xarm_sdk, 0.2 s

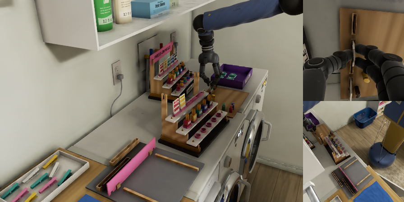R 943 -587 69, -16 0 -99, -99 -2 16, 1, tips 0 -12 177, 15 11 178, -15 11 178. Camera 431 815 720, 48 -75 -46, -85 -53 -4
arm.set_servo_cartesian([943.1, -587.2, 69.1, 170.6, -0.1, -89.1])
arm.set_gripper_position(3)
arm.move_thumb(0.0, -12.0, 177.1)
arm.move_index(15.2, 11.0, 178.5)
arm.move_middle(-15.2, 11.3, 178.2)

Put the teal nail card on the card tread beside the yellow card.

arm.set_servo_cartesian([943.0, -587.3, 68.5, 170.6, -0.1, -89.1])
arm.set_gripper_position(2)
arm.move_thumb(0.0, -8.0, 176.1)
arm.move_index(15.2, 8.4, 177.6)
arm.move_middle(-15.2, 11.5, 178.0)
